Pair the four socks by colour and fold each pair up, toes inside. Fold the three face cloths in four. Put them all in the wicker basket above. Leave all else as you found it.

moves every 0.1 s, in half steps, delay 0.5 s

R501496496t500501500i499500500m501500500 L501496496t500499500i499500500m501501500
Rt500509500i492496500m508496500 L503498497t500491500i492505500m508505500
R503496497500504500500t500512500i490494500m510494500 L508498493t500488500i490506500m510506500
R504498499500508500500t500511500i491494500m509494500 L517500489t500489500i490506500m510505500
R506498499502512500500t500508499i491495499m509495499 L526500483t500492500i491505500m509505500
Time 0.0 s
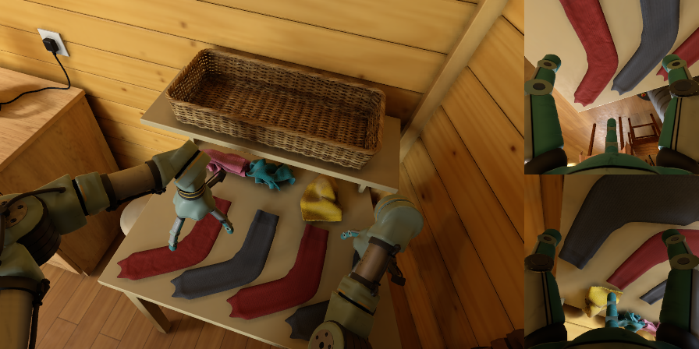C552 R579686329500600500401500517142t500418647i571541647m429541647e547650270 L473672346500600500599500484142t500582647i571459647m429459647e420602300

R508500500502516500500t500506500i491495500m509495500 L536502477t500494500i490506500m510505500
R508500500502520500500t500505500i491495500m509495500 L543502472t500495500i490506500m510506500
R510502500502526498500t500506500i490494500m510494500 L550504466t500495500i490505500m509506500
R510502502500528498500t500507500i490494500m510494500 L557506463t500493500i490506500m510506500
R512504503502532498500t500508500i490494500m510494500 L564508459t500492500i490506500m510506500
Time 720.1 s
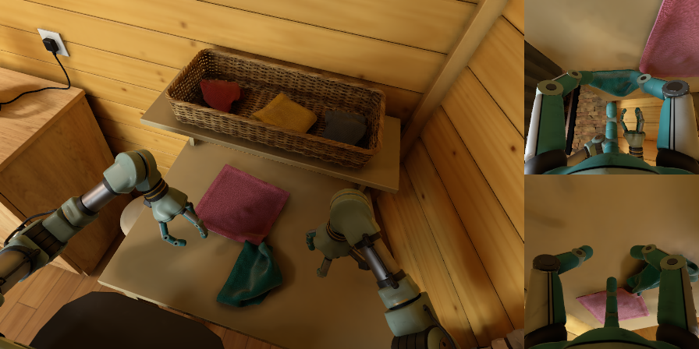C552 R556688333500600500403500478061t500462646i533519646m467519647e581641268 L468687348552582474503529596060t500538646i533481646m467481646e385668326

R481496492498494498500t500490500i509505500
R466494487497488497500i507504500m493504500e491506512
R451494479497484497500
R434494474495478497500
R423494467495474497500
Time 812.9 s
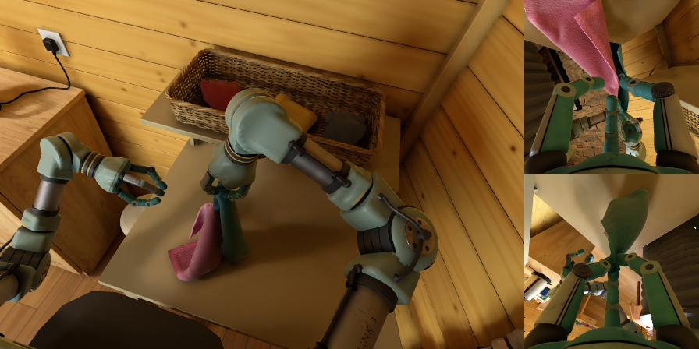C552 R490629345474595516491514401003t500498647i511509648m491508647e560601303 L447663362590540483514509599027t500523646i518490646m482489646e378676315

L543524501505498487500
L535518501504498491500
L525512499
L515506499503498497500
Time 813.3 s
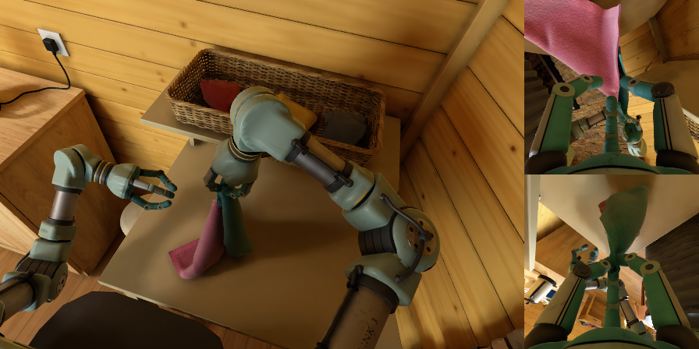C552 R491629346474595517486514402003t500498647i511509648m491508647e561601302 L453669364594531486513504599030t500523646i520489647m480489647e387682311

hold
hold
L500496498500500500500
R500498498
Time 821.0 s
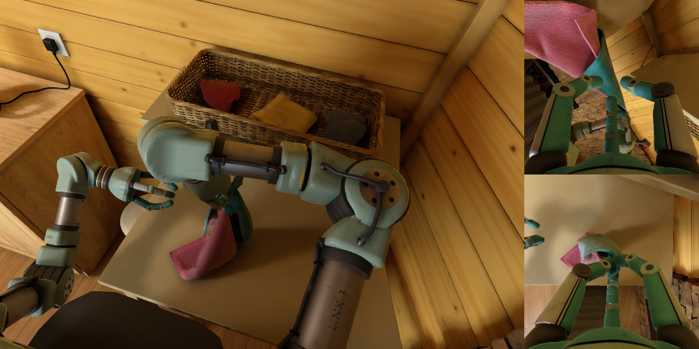C552 R492630345528589537580500440003t500498646i511510648m491508647e544583309 L451671366596524489512500599030t500523646i520489647m480489647e391684308

Le430470511
Le432466514
R503498497500502500500 L503498497e445472509
R503498497500504500500 L503498495500496500500
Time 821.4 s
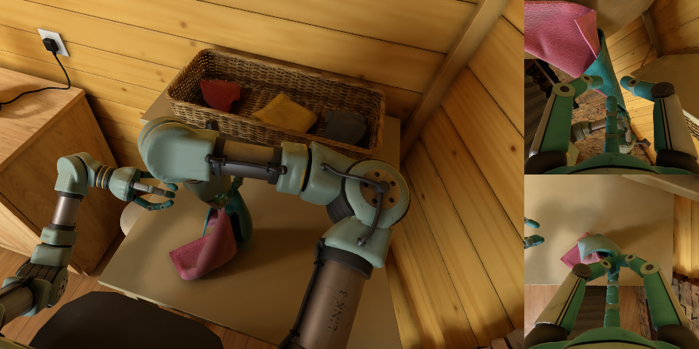C552 R492630345527589537580500440003t500498646i511510648m491508647e544583309 L452671366596524489512500599030t500523646i520489647m480489647e387683308

R502498498500508500500 L504498489500494500500
R502496498500514500500 L505496485500490502500
R504494499500520500500 L509496479500486502500
R506494499500526500500 L510496473499484504500
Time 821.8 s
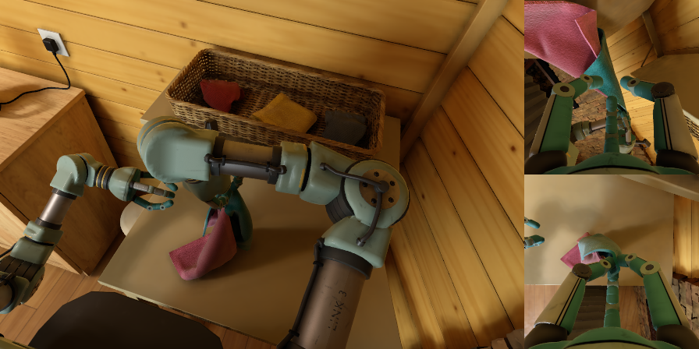C552 R492630345528589537580500440003t500498646i511510648m491508647e544583309 L452671366596524489512500599030t500523646i520489647m480489647e375679309

R508492500502530500500 L513498470499480504500
R508494500502534500500 L513496468501478504500
R508492500502536500500 L515496466502476502500
R508494502500536500500 L516496465502476502500
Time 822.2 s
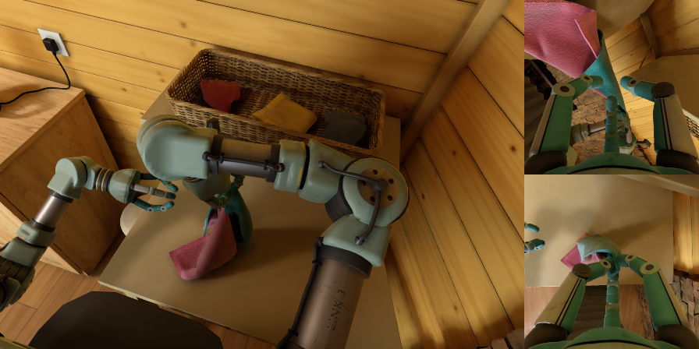C552 R492630345529589535577500436003t500498646i511510648m491508647e543582309 L452671365597524492508500600030t500523646i520489647m480489647e370678308

R508492502500536500500 L516498465499476504500
R510494502500536500500 L514496464499476504500
R510492502500536500500 L515496466499476504500
R508494500500534500500 L513496468500478502500
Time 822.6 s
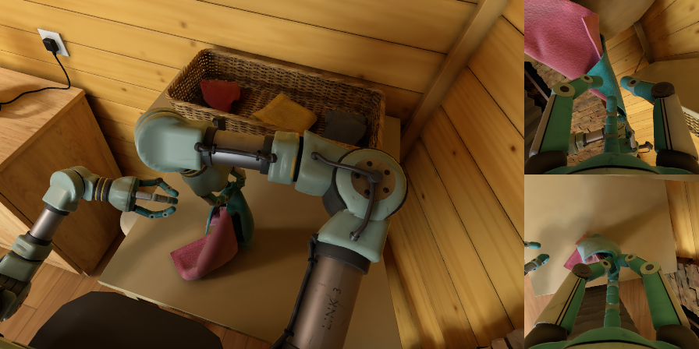C552 R493629345535589530564500423003t500498646i511510648m491508647e540577309 L454671361596527503497501600030t500523646i520489647m480489647e369682301

R506494499500530500500m537475460 L513496470500480502500
R506494499502526500500 L512496474500484502500
R506494499502520500500 L509496479500486502500
R504496499500516500500 L507496485500490502500
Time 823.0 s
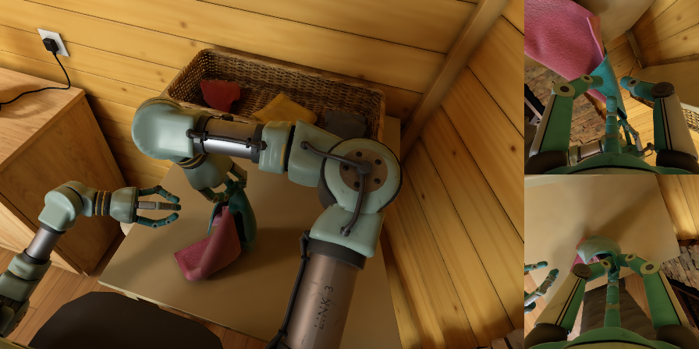C552 R494628346540589522547500412003t500499646i511510648m491508647e537572308 L456671356594529516483500599030t500523646i520489647m480489647e370686293

R504496499500510500500 L504496491
hold
hold
hold
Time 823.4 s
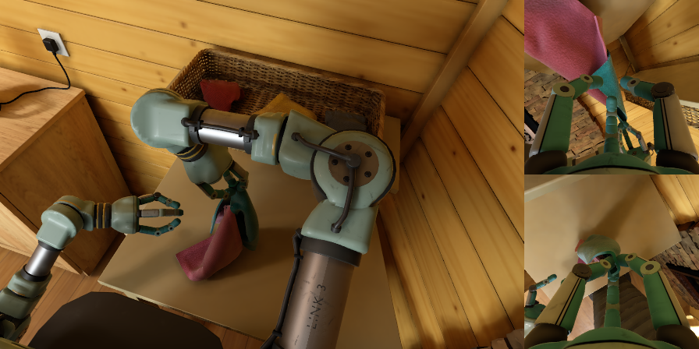C552 R495628346543589515531500405003t500499646i511510648m491508647e534569308 L458671352592530527472500596030t500523646i520489647m480489647e372689286

R501498496
hold
L503498497
R503498497
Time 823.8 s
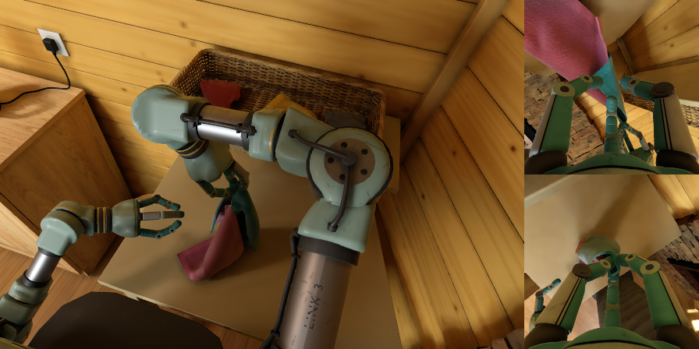C552 R496628346544589512526500403003t500499646i511510648m491509647e532567307 L458671351590531530468501595030t500523646i520489647m480489647e373691283

hold
hold
hold
hold
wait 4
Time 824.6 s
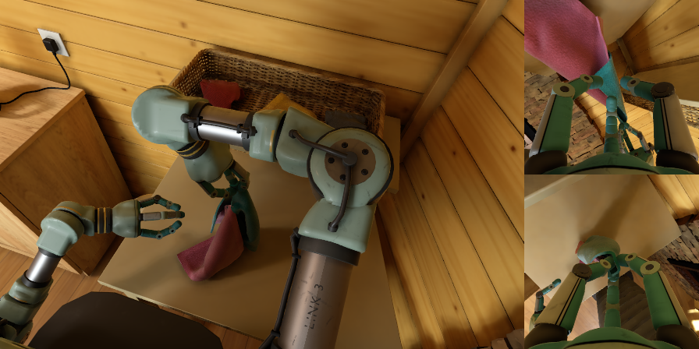C552 R496628346544589512526500403003t500499646i511510648m491509647e533567307 L459671351590531530469501595030t500523646i520489647m480489647e373691283

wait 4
Le490496506
Le470484514
Le450474522
Le439466528
R501498496 L501498496t500504500i504497500m496498500e439464528
L504498493t500509500i508495500m492495500e452470522
L507498487m493496500e471480512
L511500478e490496500
L515502470
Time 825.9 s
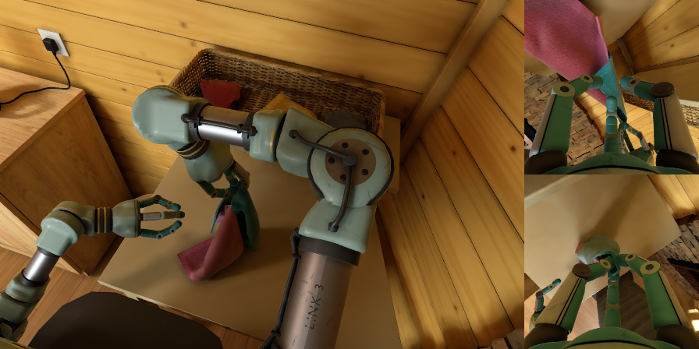C552 R496628346544589512526500403003t500499646i511510648m491509647e533567307 L459671351590531530469500595030t500523646i520489647m480489647e370689284

L520504463
L524504462
L526506463
L528506465
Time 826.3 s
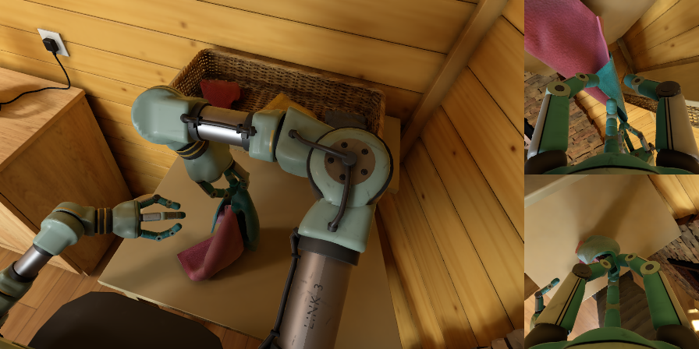C552 R496628346544589512526500403003t500499646i511510648m491509647e533567307 L459671350590531530469501595044t500530646i526485647m474485647e361684288

L528506473502500500500
L529504482504498501500
L530504486510496502500
L531504488516494503500e551526472
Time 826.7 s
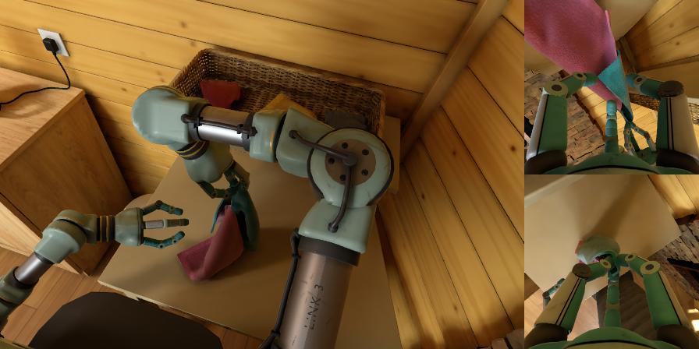C552 R496628346544589512526500403003t500499646i511510648m491509647e533567307 L462672345590531530469500595048t500532646i528484647m472484647e362685285

L533506489525490507500
L535506489531486509500
L535506489537484510500
L535506487541484511500
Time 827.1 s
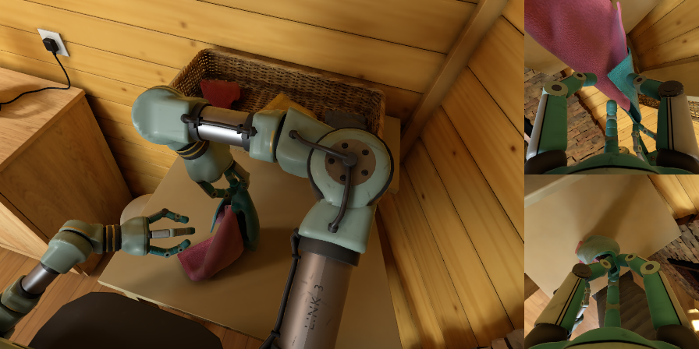C552 R496628346544589512526500403003t500499646i511510648m491509647e533567307 L466674341590530530468500595048t500532646i528484647m472484647e366688282

L533504489543482511500
L531504488541482511500
L529504490537484510500
L524504491533486509500
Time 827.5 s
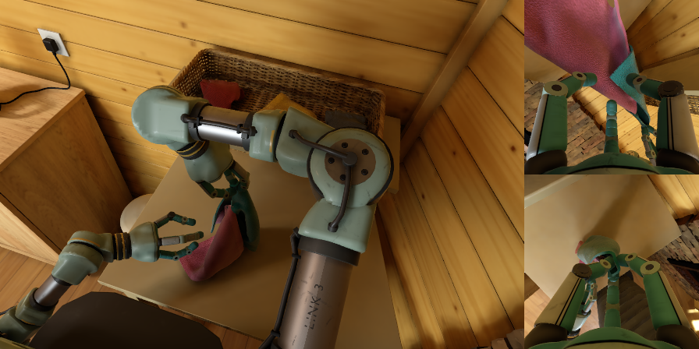C552 R496628346544589512526500403003t500499646i511510648m491509647e533567307 L471675340588529538464488592048t500532646i528484647m472484647e375693276

L520502494527490508500
L513500495520492504500
hold
hold
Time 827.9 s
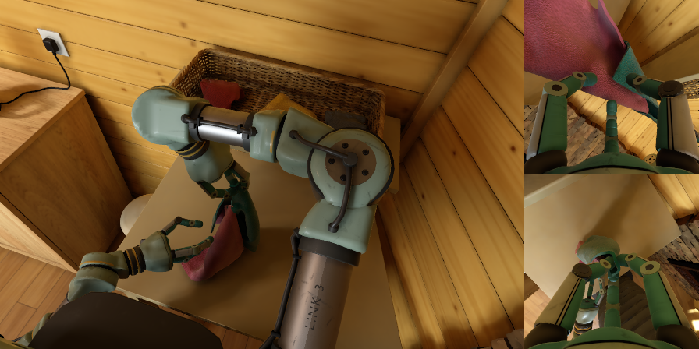C552 R496628346544589512526500403003t500499646i511510648m491509647e533567307 L477676339582524552457465583048t500532646i528484647m472484647e386697264

hold
hold
hold
hold
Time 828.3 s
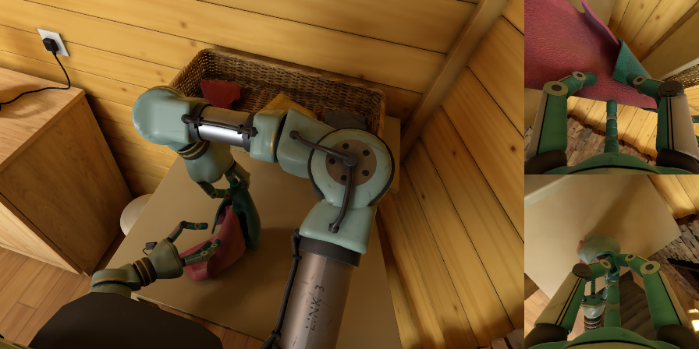C552 R496628346544589512526500403003t500499646i511510648m491509647e533568307 L480677338577518561454450573048t500532646i528484647m472484647e392698256

L498498500
hold
hold
hold
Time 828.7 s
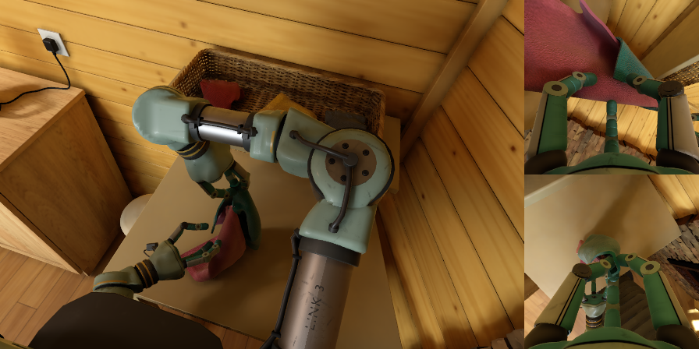C552 R496628346544589512526500403003t500499646i511510648m491509647e533568307 L480677338576517562453448572048t500532646i528484647m472484647e393698255

hold
hold
hold
hold
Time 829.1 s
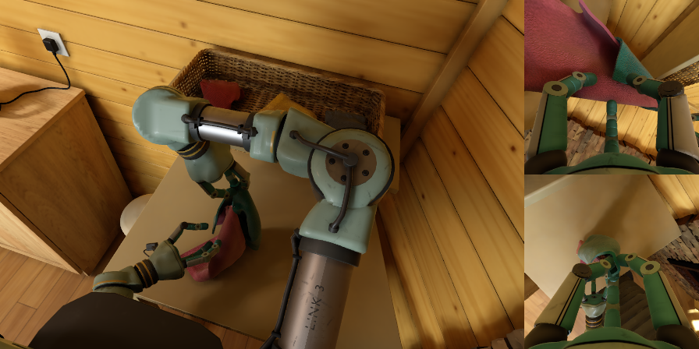C552 R496628346544589512526500403003t500499646i511510648m491509647e533568307 L480677338576517562453448572048t500532646i528484647m472484647e392698255

hold
hold
hold
hold
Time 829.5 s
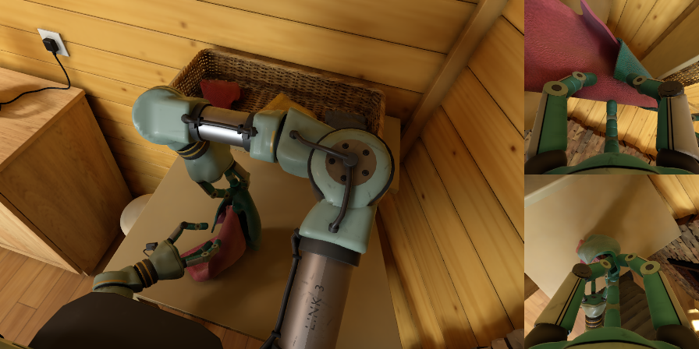C552 R496628346544589512526500403003t500499646i511510648m491509647e533568307 L480677338576517562453448572048t500532646i528484647m472484647e392698255

Li494504500m506503500
Li490506500m509505500
hold
Lm505503500
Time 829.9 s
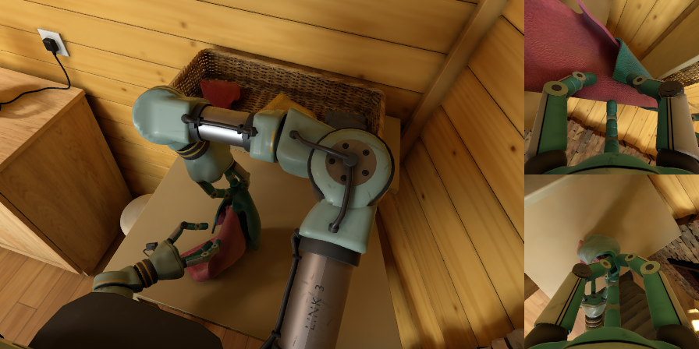C552 R496628346544589512526500403003t500499646i511510648m491509647e533568307 L480677338576517562453448572048t500532646i528484647m472484647e392698255

hold
hold
hold
hold
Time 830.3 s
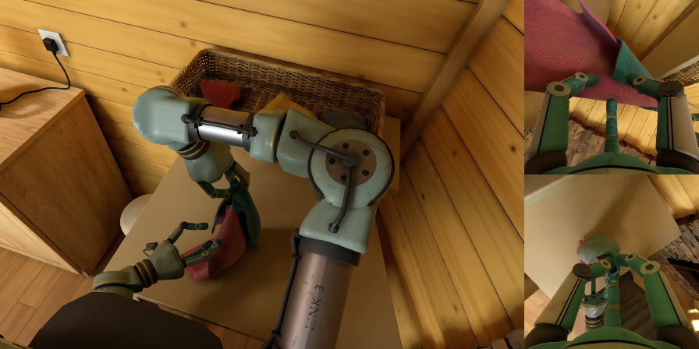C552 R496628346544589512526500403003t500499646i511510648m491509647e533568307 L480677338576517562453448572041t500532646i523487647m477486647e392698255

hold
hold
L502498502498498498500
L503496505495498495500
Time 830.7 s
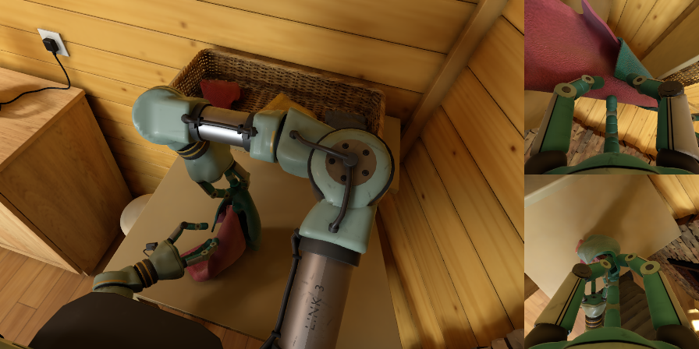C552 R496628346544589512526500403003t500499646i511510648m491509647e533568307 L480677338576517562453448572033t500532646i518490647m481489647e392698255

L506496511490498492500e506502522
L509494516484496488500e503502533
L512494521479496483500
L513494525478494481500e511500535
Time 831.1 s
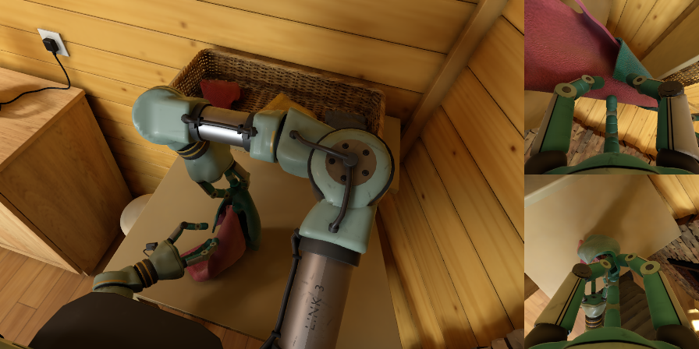C552 R496628346544589512526500403003t500499646i511510648m491509647e533568307 L480677338576517562453448572033t500532646i518490647m482489647e392698255

L511494525478496481500e511500533
L511494523479496483500e512500531
L509494516483496486500e509500526
L508494512486496489500e506500522
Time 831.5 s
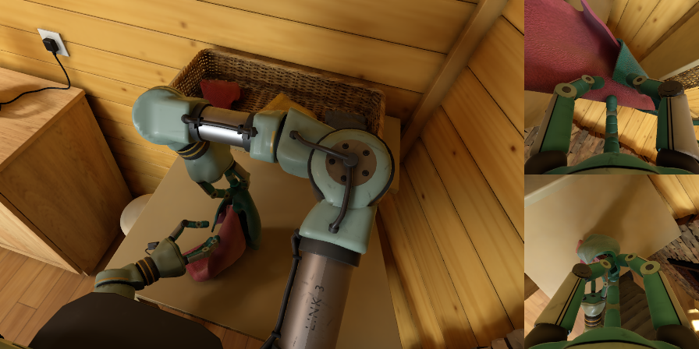C552 R496628346544589512526500403003t500499646i511510648m491509647e533568307 L481677340576517562450454573033t500532646i518490647m482489647e393698257

Le503500515
hold
hold
hold
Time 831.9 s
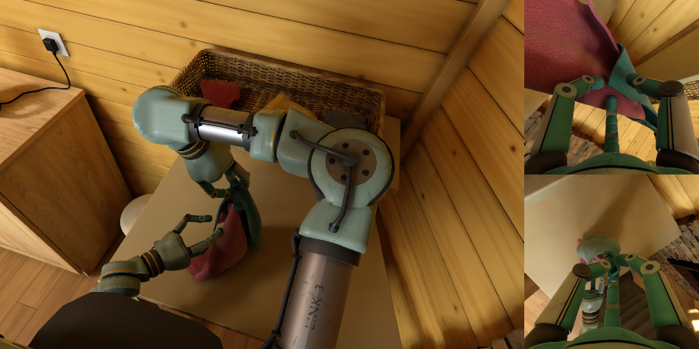C552 R496628346544589512526500403003t500499646i511510648m491509647e533567307 L483676344576517562444469577033t500532646i518490647m482489647e395698262

hold
hold
hold
hold
